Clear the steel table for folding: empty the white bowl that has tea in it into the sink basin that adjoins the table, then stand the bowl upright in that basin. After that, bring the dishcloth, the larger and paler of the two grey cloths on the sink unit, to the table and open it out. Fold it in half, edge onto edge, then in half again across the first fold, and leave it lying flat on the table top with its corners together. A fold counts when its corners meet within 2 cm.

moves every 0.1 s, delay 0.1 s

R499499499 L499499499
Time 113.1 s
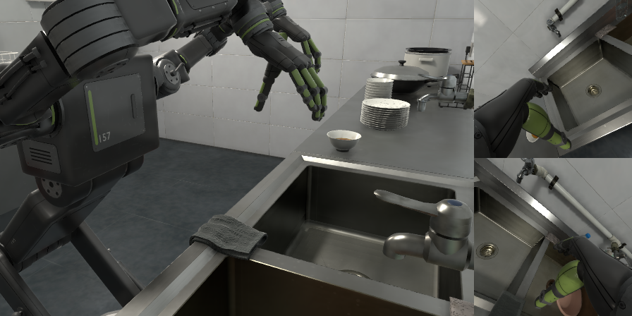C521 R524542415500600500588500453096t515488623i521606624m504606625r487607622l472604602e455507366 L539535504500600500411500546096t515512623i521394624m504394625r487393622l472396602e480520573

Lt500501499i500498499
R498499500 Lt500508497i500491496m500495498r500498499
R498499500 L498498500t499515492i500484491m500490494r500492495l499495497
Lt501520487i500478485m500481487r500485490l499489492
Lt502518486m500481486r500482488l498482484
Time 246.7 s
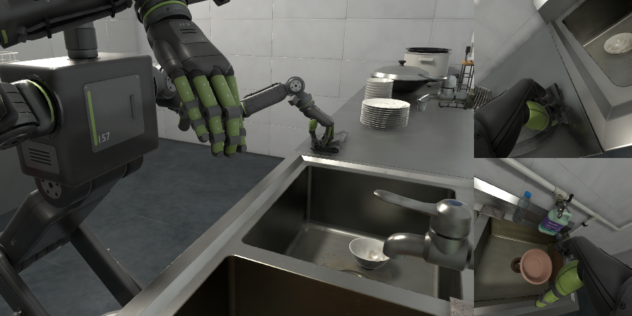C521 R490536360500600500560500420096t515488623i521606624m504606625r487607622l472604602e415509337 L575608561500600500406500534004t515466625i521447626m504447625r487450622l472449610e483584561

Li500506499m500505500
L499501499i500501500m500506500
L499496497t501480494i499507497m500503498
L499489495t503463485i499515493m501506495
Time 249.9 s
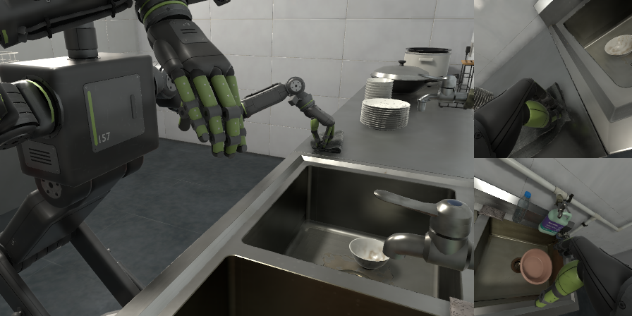C521 R490536360500600500560500420096t515488623i521606624m504606625r487607622l472604602e415509337 L576608561502600499406503535000t518460625i522445627m506451625r487451622l472449610e483584561

Lt497522500i498482499m499482501r501486499l501482499
Li499483498m500480500r501491499l501491499
Lt499506500i499488498m500484500r500494499l501494499
Lt500499500m500487500r500496500
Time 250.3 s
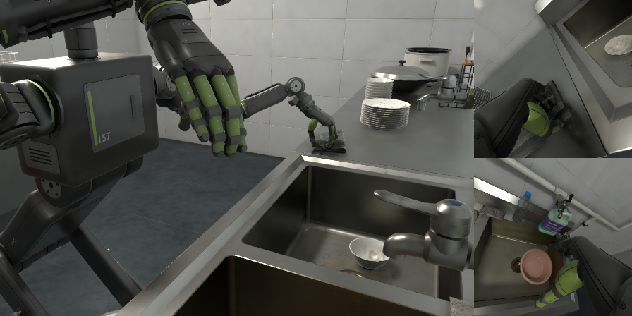C521 R490536360500600500560500420096t515488623i521606624m504606625r487607622l472604602e415509337 L576608561502600499406503535035t515479624i521428625m504431624r488431622l472427610e483584561

Lt500498500
Li500500501m500497501
Li501503501m500500501
Li501504501m500502501
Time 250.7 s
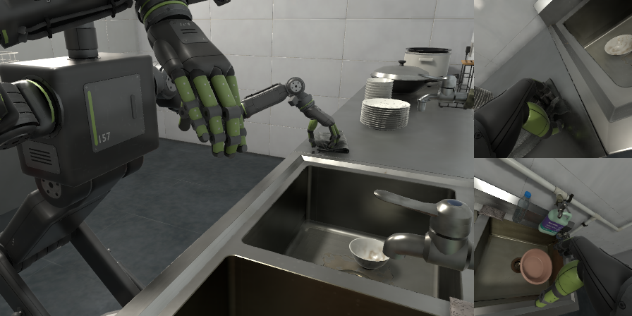C521 R490536360500600500560500420096t515488623i521606624m504606625r487607622l472604602e415509337 L576609561502600499406503535044t515479624i520420624m504420624r488427622l473425609e483584561

Li501505501m500503501
Li500506501m500504501
Lm500504500
Li500505500m500504500
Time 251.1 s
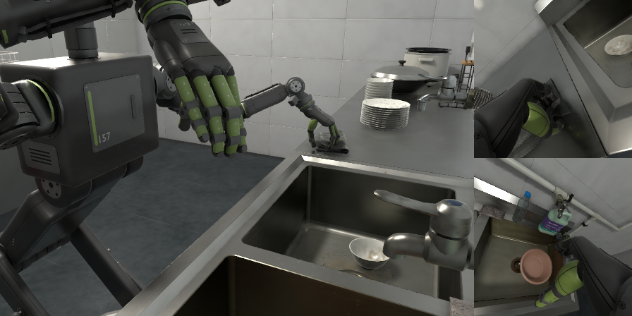C521 R490536360500600500560500420096t515488623i521606624m504606625r487607622l472604602e415509337 L576608561502600499406503535040t515479624i521424625m504423625r488427622l473425609e483584561

Li500504500
Lm500502500
hold
hold
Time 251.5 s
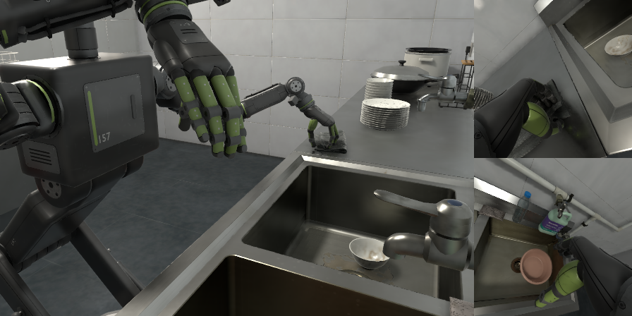C521 R490536360500600500560500420096t515488623i521606624m504606625r487607622l472604602e415509337 L576608561502600499406503535036t515479624i521429626m504428625r488427622l473425609e483584561

L498492500i500502499m500501500l500501500
L499484500
L501477500i500500499
L505473501i500498500e508482507
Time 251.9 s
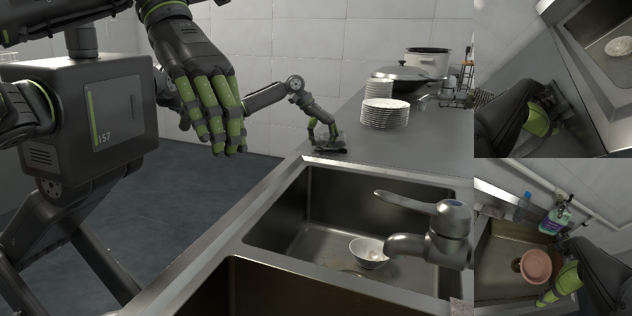C521 R490536360500600500560500420096t515488623i521606624m504606625r487607622l472604602e415509337 L576606561502600499406503535034t515479624i521431625m504429625r488427622l473425609e484583561

L515470504501499500500m500499500
L524468507501498501500
L526470507500497501500
L524473507e522465498
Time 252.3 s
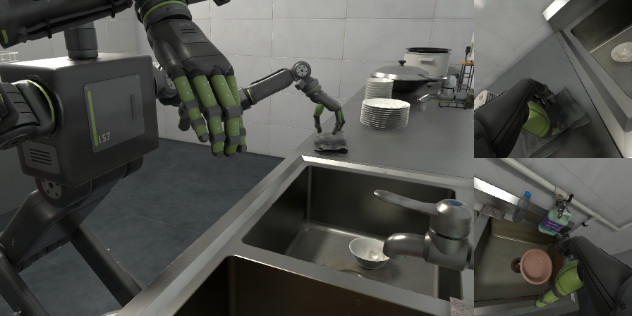C521 R490536360500600500560500420096t515488623i521606624m504606625r487607622l472604602e415509337 L582594563501600500406501534035t515479624i521429625m504428625r488427622l473426609e491572563

L520477506501498500500e520469496
L515481506501498500500
L510487503
L504493500
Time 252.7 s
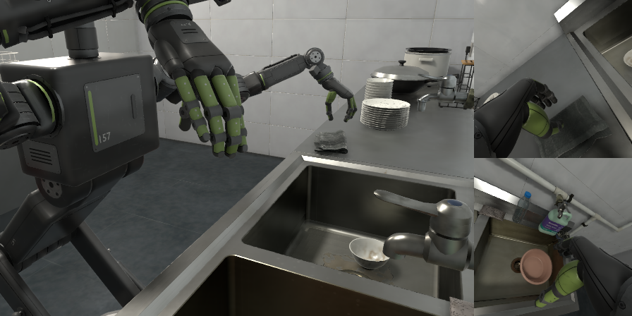C521 R490536360500600500560500420096t515488623i521606624m504606625r487607622l472604602e415509337 L591585566500600500405500530035t515479624i521429625m504428625r488427622l473426609e500560561

hold
hold
L499498500
hold
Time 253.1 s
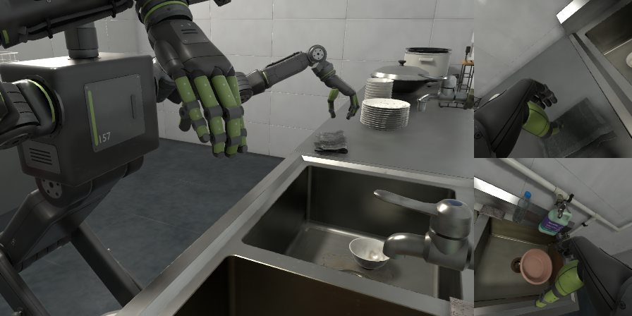C521 R490537360500600500560500420096t515488623i521606624m504606625r487607622l472604602e415509337 L592583566500600500405500530035t515479624i521429625m504428625r488427622l473426609e501559560

hold
L497502498500494500500t500497500r500501500l500501500
L495505496500487500500t501491499i500503500m500502500
L492507495500480500500t500496499i500501500m500501500
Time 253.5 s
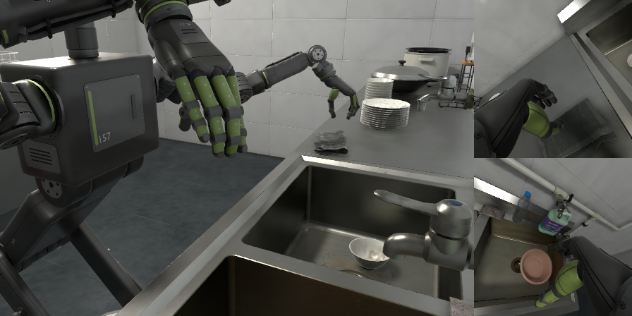C521 R490537360500600500560500420096t515488623i521606624m504606625r487607622l472604602e415509337 L592584566500600500404500527035t515478624i521429625m504428625r488427622l473426609e500559560

L491508494500476500500t501491498i500505499m500503499
L492509493500474500500t499504500i500499500m500501500
L492510492499473501500t499505501m500500501
L492510492499473501500i500497501m500499501
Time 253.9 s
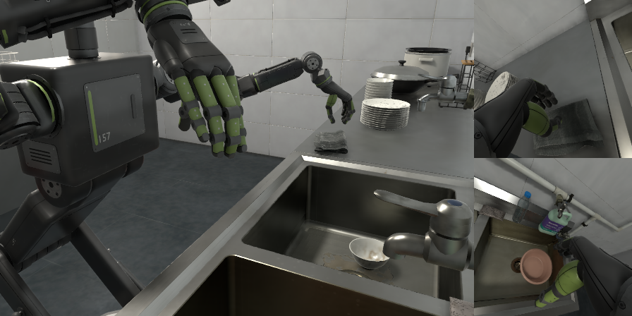C521 R490536360500600500560500420096t515488623i521606624m504606625r487607622l472604602e415509337 L589588564500600500400500494025t516471623i521432624m504430625r488428622l472426609e493562565

L492510492499473500500t500503501
L492510492499473500500
L492510493500473501500
L492510493500473501500
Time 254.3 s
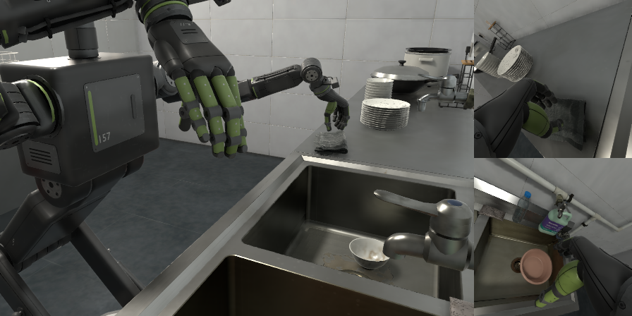C521 R490537360500600500560500420096t515488623i521606624m504606625r487607622l472604602e415509337 L586593560500600499410499455033t515477624i521429625m504429626r488428622l472426609e492566565

L493509493500473500500
L493509492500474500500
L492509492500474501500
L492511493499476501500
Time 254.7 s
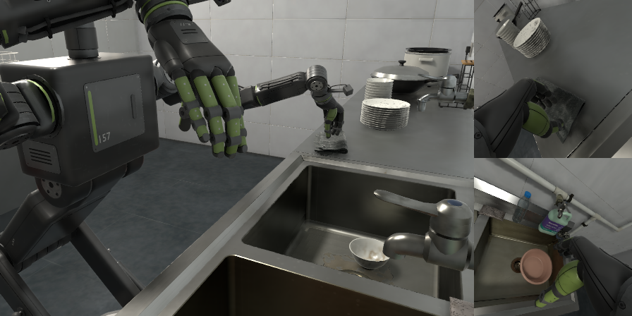C521 R490537360500600500560500420096t515488623i521606624m504606625r487607622l472604602e415509337 L584597558500600499432499427033t515477624i521429625m504429626r488428622l472426609e496570560

L494512494499479500500
L495514496500486500500
L497515498500492501500
L498515500
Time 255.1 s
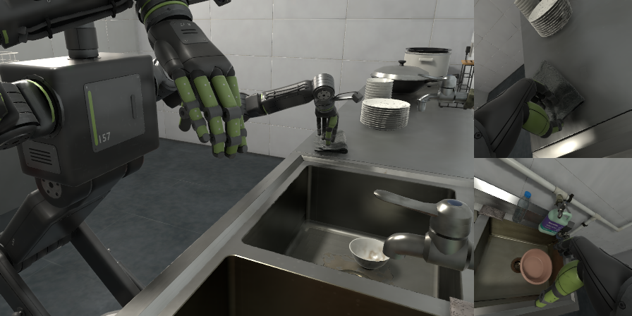C521 R490537360500600500560500420096t515488623i521606624m504606625r487607622l472604602e415509337 L581604555500600497461498408033t515477624i521429625m504429626r488428622l472426609e500575553

L499513499
L499507499
hold
hold
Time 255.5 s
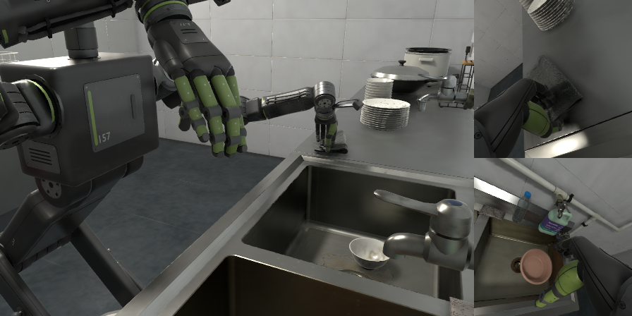C521 R490536360500600500560500420096t515488623i521606624m504606625r487607622l472604602e415509337 L581608555499600498464498407033t515477624i521429625m504430625r488428622l472426609e500577552

hold
L499502501t500494500i500505500m500505500r500505500l500505500
L499501502
L500501502m500505500r500505500l500505500
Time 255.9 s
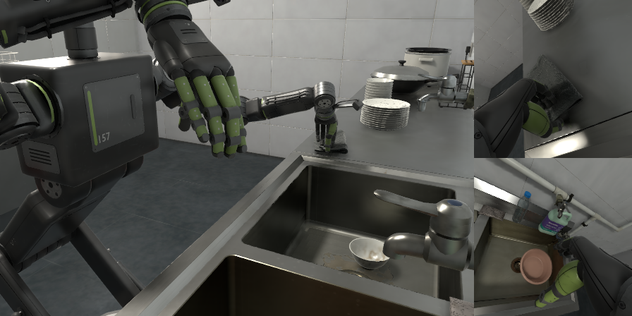C521 R490537360500600500560500420096t515488623i521606624m504606625r487607622l472604602e415509337 L581609555499600498464498407031t515476625i521430625m504431625r488429622l472427609e500577552

L500502502t500495500i500505500m500505500r500505500l500505500
L500501502t500496500i500504500m500504500r500505500l500505500
L500501502t500496500i500504501m500504501r500505500l500505500
L500501502t500495500i500504500m500504501r500505500l500505500
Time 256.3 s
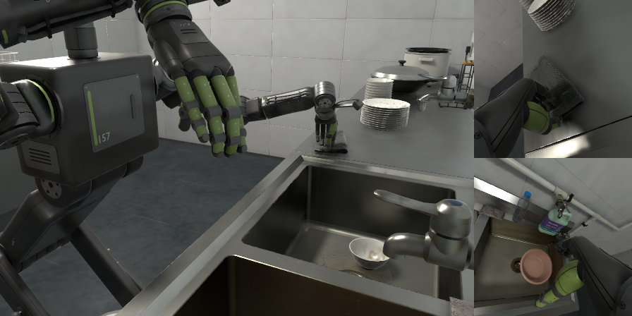C521 R490537360500600500560500420096t515488623i521606624m504606625r487607622l472604602e415509337 L582609557499600498464498407017t515469625i521437625m504437625r488436622l472434609e500577552

L500501503t500495500i500505500m500504501r500505500l500505500
L500501503t500495500i500506500m500505500r500505500l500505500
L500501502t500495500m500505500r500505500l500505500
L500501502500500500500t500494500i500505500m500505500r500505500l500505500
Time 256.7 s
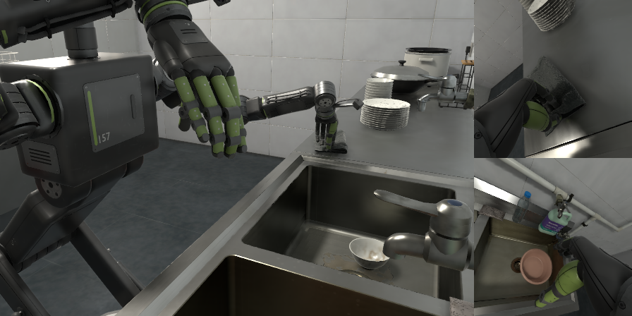C521 R490537360500600500560500420096t515488623i521606624m504606625r487607622l472604602e415509337 L582609558499600498464498407007t515465625i521443625m504443625r488442622l472440609e500576552

L500501502t500493499i500506499m500505500r500505500l500505500
Lt499495499i501506499m500505500r500505500l501505500
Lt499497499i500506499m500505500r500505500l501505500
Li500504499m500506499r500505500l500505500
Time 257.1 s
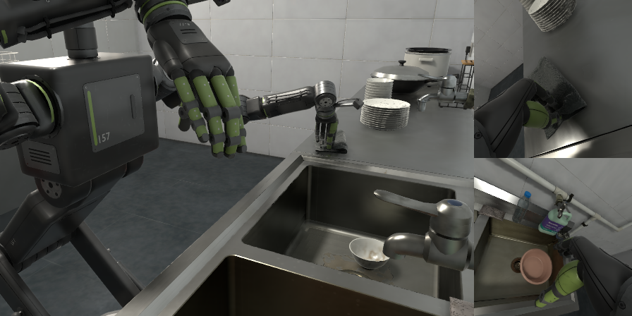C521 R490537360500600501560500420096t515488623i521606624m504606625r487607622l472604602e415509337 L582608559499600498464498407002t516464626i521447626m504447626r488448622l472446609e500576552

L499500500t500485496i499506498m500503498
L499495499t502467487i499513494m501506496l500502500
L499488498t505454476i498521489m501510493
L499482498t505453473i498524487m501512493
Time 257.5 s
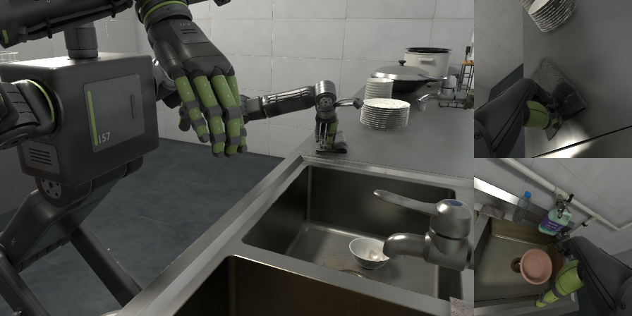C521 R490537360500600500560500420096t515488623i521606624m504606625r487607622l472604602e415509337 L583608559499600498464498407001t516465626i521448626m504449626r488452622l472451609e500576552

L499479497
L499480497
L500484498i498526487e503492501
L500490499
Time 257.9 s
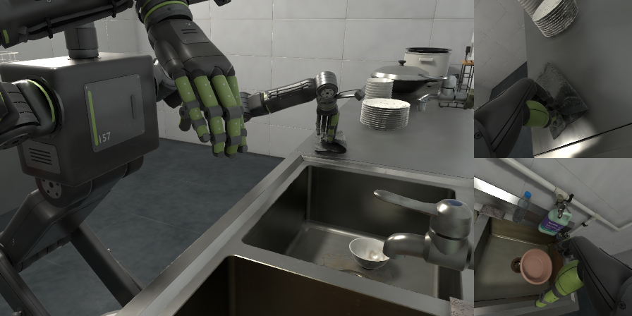C521 R490537360500600500560500420096t515488623i521606624m504606625r487607622l472604602e415509337 L583601558499600498464497407000t516460625i521446626m503449625r488453622l472451609e502573552

L499495500m502513493
hold
hold
L494500497502499499500
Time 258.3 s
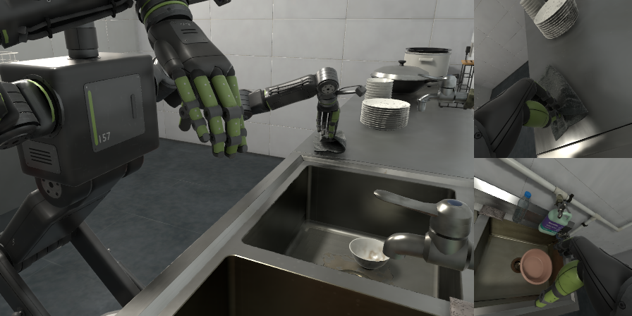C521 R490537360500600500560500420096t515488623i521606624m504606625r487607622l472604602e415509337 L583598558499600498464497407000t516460625i521446626m504449626r488453622l472451609e502572553

L490501495503498498500
L490505495503497499500
L491509497503498499500
L492513499502499499500
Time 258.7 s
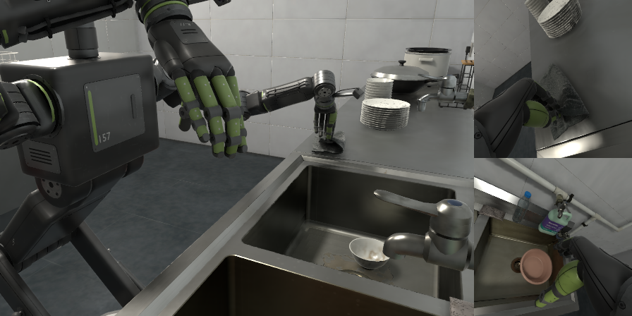C521 R490537360500600500560500420096t515488623i521606624m504606625r487607622l472604602e415509337 L580600557501600501466501406000t516460625i521446626m504449626r488453622l472451609e501573554

L492512500502499499500
L493511500502498500500
L494509500
L496505499
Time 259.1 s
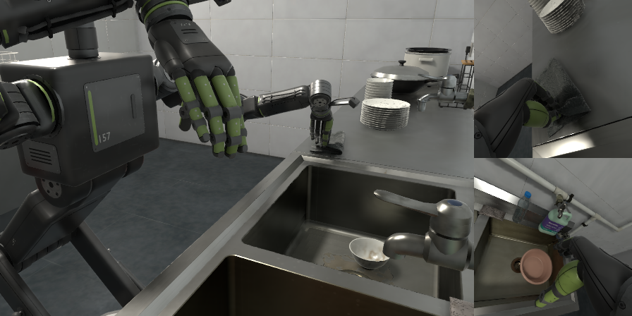C521 R490536360500600500560500420096t515488623i521606624m504606625r487607622l472604602e415509337 L577606557502600505468505405000t516460625i521446626m504449626r488453622l472451609e498576555

hold
hold
hold
Lt505461478i498523489m501510494r500498500l499498500
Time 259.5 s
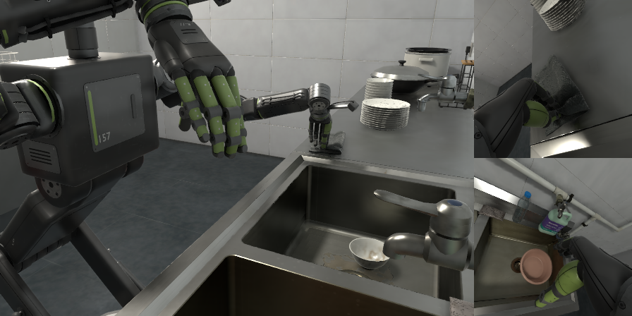C521 R490537360500600500560500420096t515488623i521606624m504606625r487607622l472604602e415509337 L577607556501600505468505405000t516460625i521446626m504449626r488453622l472451609e497577555

Lt502482491i499507496m500498498r499489501l498491501
Lt499508498i500489499m500484500r499479500l499479501
L498498500500500499500t499519500i500483499m500480500r500478500l500477500
Lt499522500i500482499m501483500l502484499
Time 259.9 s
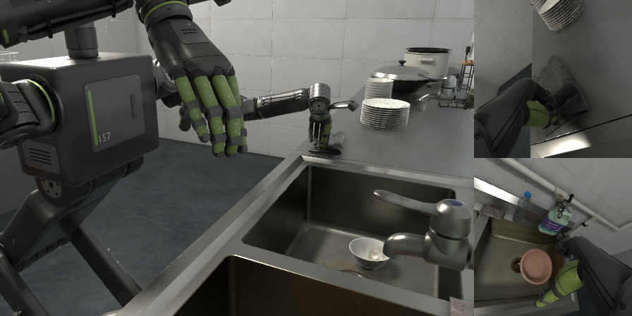C521 R490537360500600500560500420096t515488623i521606624m504606625r487607622l472604602e415509337 L577607556501600505468505405001t516460624i521443626m504444625r487443622l471443610e497577555

L499498500t499516501i500489500m500491500
Lt500505500i500497500m500498500r500497500l501497499
Lt500499500
Ll500499500
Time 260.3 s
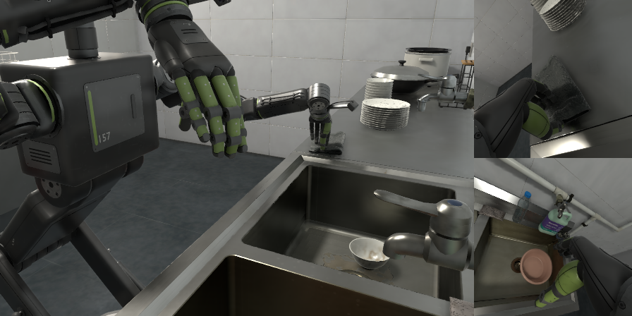C521 R490537360500600500560500420096t515488623i521606624m504606625r487607622l472604602e415509337 L577607557502600505468505405038t515480624i521427625m504427625r487428622l472427609e497577555

hold
hold
hold
hold
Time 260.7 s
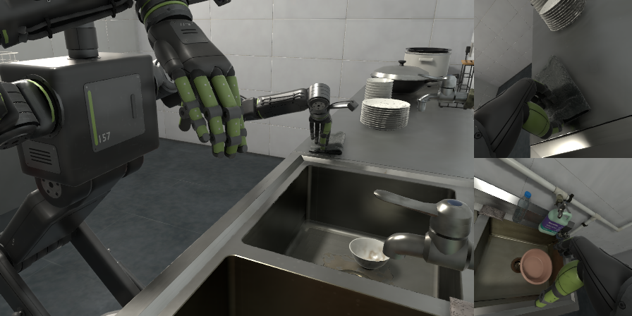C521 R490537360500600500560500420096t515488623i521606624m504606625r487607622l472604602e415509337 L577607557502600505468505405035t515478624i521428625m504428625r487427622l472426609e497577555

hold
hold
hold
hold
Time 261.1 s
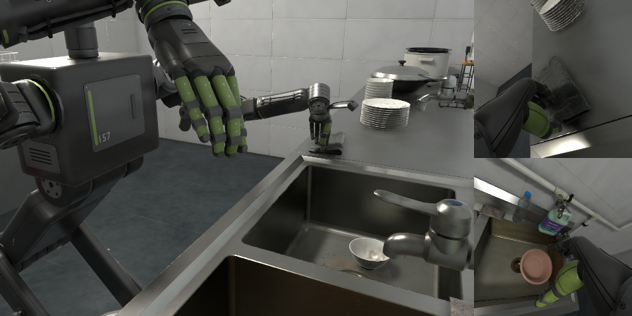C521 R490537360500600500560500420096t515488623i521606624m504606625r487607622l472604602e415509337 L577607557502600505468505405035t515478624i521428625m504428625r487427622l472426609e497577555

hold
hold
hold
L498490498t500497500i500501500m500501500r500506500l500505500
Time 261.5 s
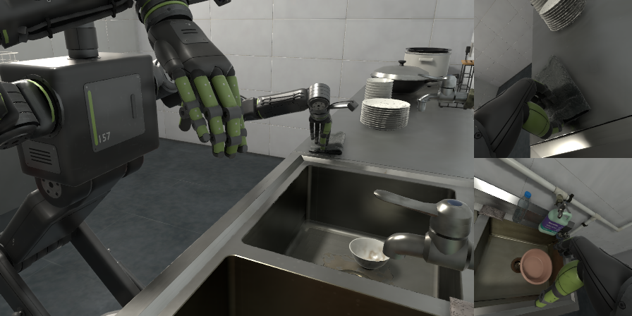C521 R490537360500600500560500420096t515488623i521606624m504606625r487607622l472604602e415509337 L577607557502600505468505405035t515478624i521428625m504428625r487427622l472426609e497577555

L498481497500501500500t501486497i500507499m500504499
L500475499500506500500t500494500i500502500m500502500l500505500
L503474501500512501500t501484496i500508498m500505499r500503500l500503500
L507477505500519501500t499506502i500498501m500500501r500497500l500498500
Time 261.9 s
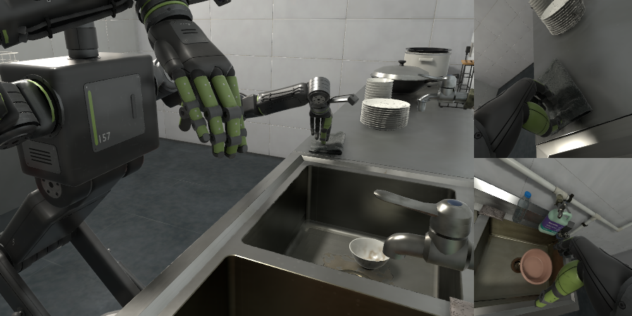C521 R490537360500600500560500420096t515488623i521606624m504606625r487607622l472604602e415509337 L577601556502600505465505406023t516469623i521432625m504431625r487433622l472430609e497575556

L511482509499524501500
L512485511499527501500
L512485510499528500500i500499500m500499500
L512485510499527500500e491484513
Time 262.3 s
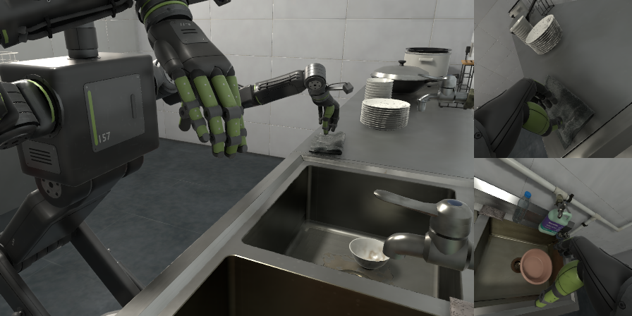C521 R490537360500600500560500420096t515488623i521606624m504606625r487607622l472604602e415509337 L581594559501600503440503420027t515473624i521431625m504431626r487431622l472429609e495568562

L512485510499527500500
L512484510500528500500
L512485510500528500500
L513485510499527501500
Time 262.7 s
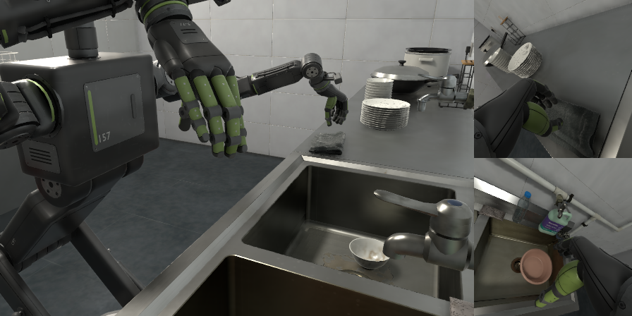C521 R490537360500600500560500420096t515488623i521606624m504606625r487607622l472604602e415509337 L587587564501600502410502456029t515475625i521431625m504430625r487430622l472428609e493562566

L513485509499526501500
L510487507500522500500
L507491505500516500500
L503494503500509500500
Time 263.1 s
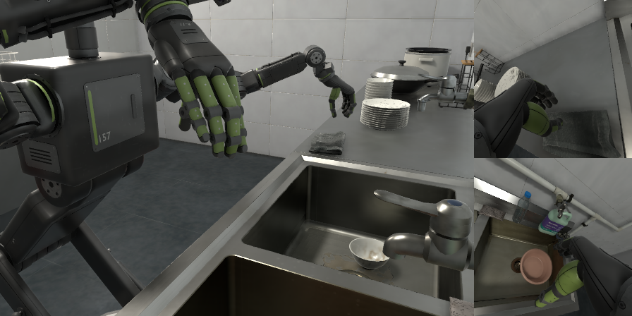C521 R490537360500600500560500420096t515488623i521606624m504606625r487607622l472604602e415509337 L593582568500600500400500491029t515475625i521431625m504430625r487430622l472428609e497558563

hold
hold
hold
L494505495501499499500t500493500i500504500m500505500r500506500l500505500
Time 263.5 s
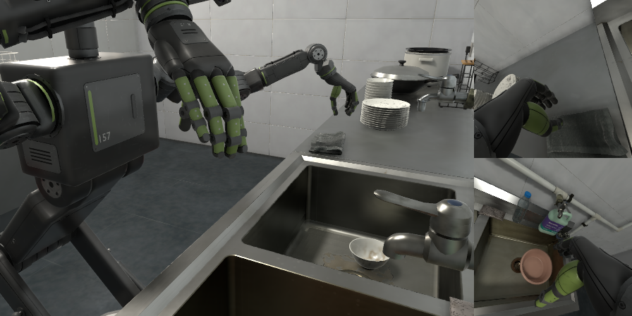C521 R490537360500600500560500420096t515488623i521606624m504606625r487607622l472604602e415509337 L594581568500600499400500499029t515475625i521431625m504430625r487430622l472428609e499558562

L489513490
L484519485500498499500i500504500m500505500r500506500l500505500e481517510
L482522483499497499500i500505500m500505500r500504500l500504500e482524506
L480527481500497499500t501497499i500501500m500501500e481529503
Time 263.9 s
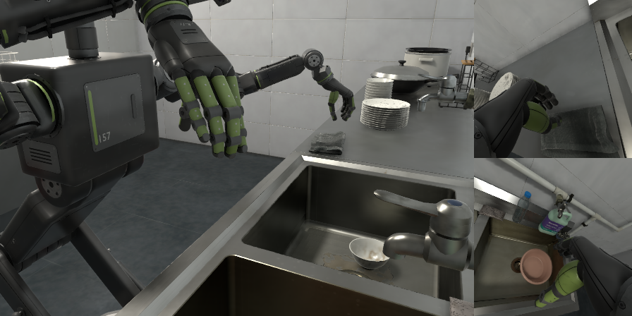C521 R490537360500600500560500420096t515488623i521606624m504606625r487607622l472604602e415509337 L590586565501600500400501498019t515469625i521435625m504435626r487436622l472433609e494561565

L479527481500497499500t501490497i500504499m500503499
L479526481t500500499i500502500m500501500
L482524483500498500500t500502500
L488521488
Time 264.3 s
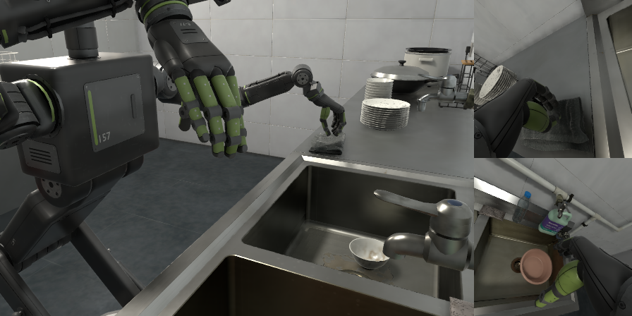C521 R490536360500600500560500420096t515488623i521606624m504606625r487607622l472604602e415509337 L582598557503600500400503494009t515462623i521439625m504438625r487438622l472436609e485574566

L493518493500499500500
L496515497t500501501
L498513498
L499508499
